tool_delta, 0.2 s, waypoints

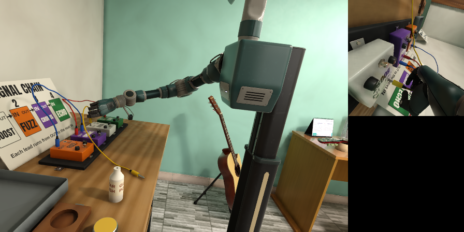R -399 289 920, -92 39 7, -6 3 -100, 7, tips 17 31 106, 18 62 108, 6 43 74, -10 40 66, -22 39 59. Base. Camera 399, 3 26 97, 99 -12 0

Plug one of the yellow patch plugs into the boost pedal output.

R500500500500500500497t500502501i500497500m500500499r500500500l500500500 B500500500
